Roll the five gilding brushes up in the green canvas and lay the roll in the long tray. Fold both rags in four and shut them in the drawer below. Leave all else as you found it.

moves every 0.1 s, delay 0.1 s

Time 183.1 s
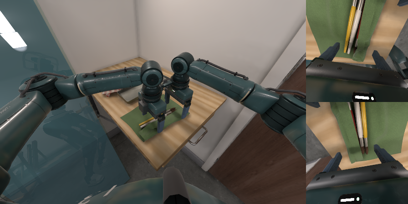C542 R527596347500600500443500582099e585553300 L501596330500600500558500418100e427550318 E508542

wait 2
R500502500 L500503500
R500506500 L500506500
R500510500 L500510500
R500513500 L500512500
R500514500500499499500 L500513500
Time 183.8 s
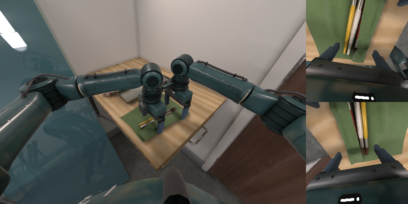C542 R527599347499600500443500582099e584554300 L501599330500600500558500418100e427552317 E508542

R500513500 L500513500
R500510500 L500511500
R500508500 L500508501
hold
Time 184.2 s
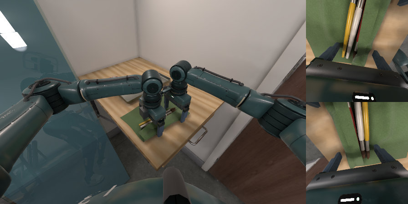C542 R527604347500600500442500581099e584556300 L501604330500600500558500418100e427554317 E508542

L500501500
R500500500
hold
R500500500500500500497 L500500500500500499497
R500500499 L500500499
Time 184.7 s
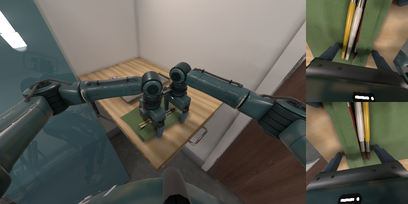C542 R527605347500600500442500581099e584557299 L501605330500600500558500418100e427554317 E508542

R501500499500500500497 L501500499500500500497
R501500499 L501500499
R501500499500500500497 L501500499500501500497
R501500498 L501500498
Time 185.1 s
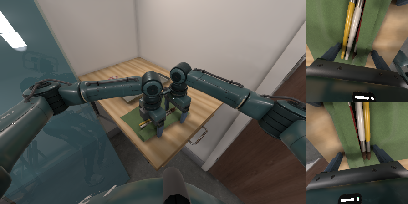C542 R527605347500600500442500581090e584557299 L501605329500600500558500418091e427555317 E508542

R501500498500500500497 L501500498500500500497
R501500499 L501500498
R501500499500500500497 L501500499500500500497
R501500499 L501500499
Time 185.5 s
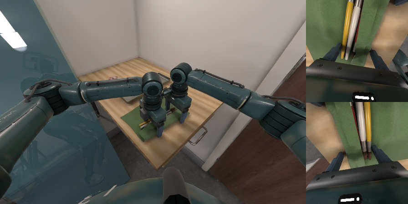C542 R528605346500600500442500581084e585557299 L501605329500600500557500418085e427555317 E508542

R501500498500500500497 L501500499500500500497
R501500498 L501500498
R501500499500500501497 L501500498500500500497
R501500499 L501500498
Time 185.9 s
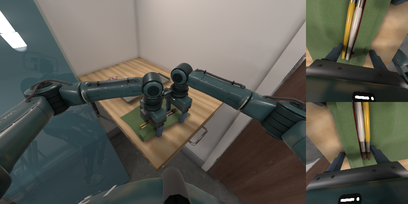C542 R528605345500600500442500581078e586557299 L502605328500600500557500418079e428555317 E508542

R501500499500500500497 L501500499500500500497
R501500498 L501500499
R501500498500500500497 L501500499500500500497
L501500498
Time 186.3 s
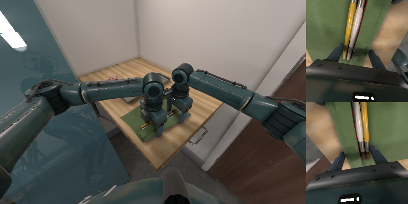C542 R528605345500600500442500581075e587557298 L502605328500600500557500418076e428555317 E508542

R501500499500500500497 L501500498500500500497
R501500499 L501500499
R502500499500500500497 L501500499500500500497
R501500498 L501500499
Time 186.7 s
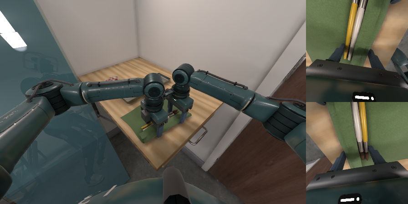C542 R529605344500600500442500581067e587557298 L503605327500600500557500418068e428555317 E508542

R501500498500500500497 L501500498500500500497
hold
R501501499500500500497 L501500499
R501501498 L501500499500500500497
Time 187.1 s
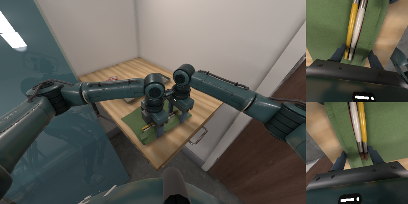C542 R529605344500600500442500582064e588557298 L503604326501600500557500418067e429555317 E508542

L501500499
R501501499 L501500499
R501501498 L501500499
hold
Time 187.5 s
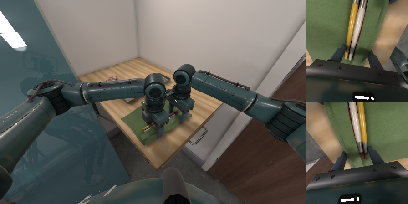C542 R530605343500600500442500582064e589558298 L504604326501600500557499418065e429555317 E508542

hold
hold
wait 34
R500500500500500500495 L500500500500499500495
hold
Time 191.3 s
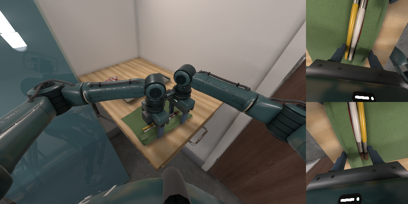C542 R530605343500600500442500582064e589558298 L504604326501600500557499418065e429555317 E508542

hold
hold
hold
L500501500500500500495
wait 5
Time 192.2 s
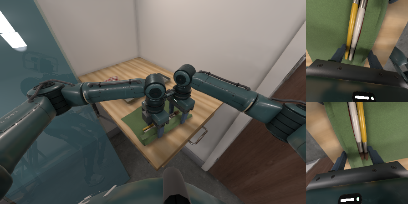C542 R530605343500600500442500582064e589558298 L504604326501600500557499418064e429555317 E508542

hold
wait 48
R500501500500500500510 L500500501500499500510
hold
L500500500
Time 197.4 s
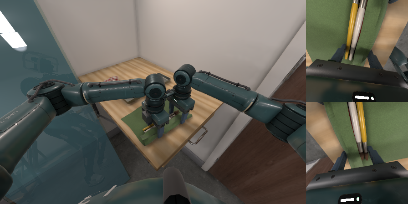C542 R530605343500600500442500582073e589558298 L504604326501600500557499418068e429555317 E508542

hold
hold
hold
R500490500 L500490500
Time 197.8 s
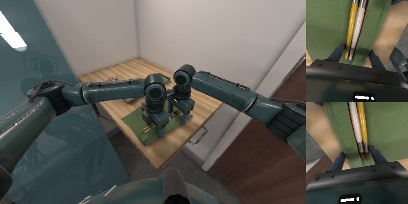C542 R530605343500600500442500582074e589558298 L504604326501600500558499418074e429555317 E508542

R501480499500500500497 L500481500500500501497
R501477499 L501478499
R502482498500500500497 L502482498501500501497
R502488498 L503489497e502492502
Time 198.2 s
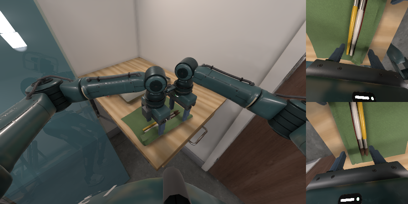C542 R530597342500600500442500582068e589554298 L504597325500600500558500418068e430552318 E508542

R503494497500500500497 L503494497500500500497e503493502
R502497497 L502498497
R502498497500500500497 L502498497500500500497
R503498496 L502498496
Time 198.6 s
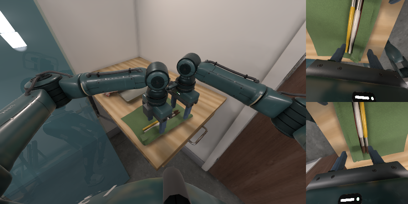C542 R531594341500600501442499582062e591553298 L505594324500600500558500418062e431549318 E508542

R503500496499500500497 L503500496500500500497
R503502496 L503502496
R503503496500500500497 L503503495500500500497
R503503496 L503502496
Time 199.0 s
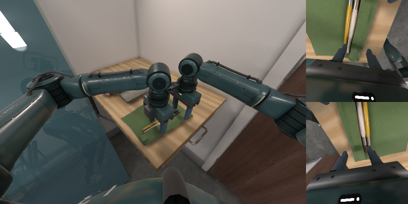C542 R532595340500600500442500582056e592554297 L506595322500600500558500418056e432549319 E508542

R502502497500500500497 L502502497500500500497
R501501498
R501500499500500500497 L500501499500500500497
hold
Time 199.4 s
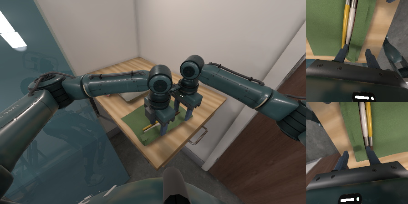C542 R533595339500600500442500582050e593554296 L507595321500600500558501418050e432550319 E508542

R500500500500500500497 L500500500500500500497
hold
R499500500500500500497 L500499500500500500497
hold
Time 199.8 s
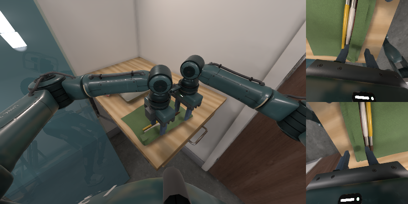C542 R533595339500600500442500582044e593554296 L507595321500600500558501418044e432550319 E508542

R500500500500500500497 L500500500500500500497
hold
R500500500500500500497 L500500500500500500497
hold
